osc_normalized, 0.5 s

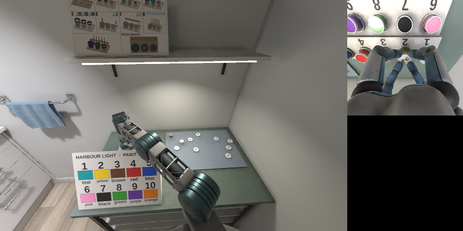R 628 459 877, 15 1 -99, 66 74 10, 25, tips 0 -24 156, 24 0 157, 0 20 154, -21 0 154. Base. Camera 27 162 1564, 81 -1 -59, -2 -100 0

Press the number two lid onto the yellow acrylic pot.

[0.002, -0.081, 0.151, -0.002, 0.008, -0.001, 0.56, 0.000, -0.063, 0.013, 0.093, 0.000, 0.019, 0.000, 0.053, 0.010, -0.065, 0.000, 0.012, 0.000, 0.000, 0.000]
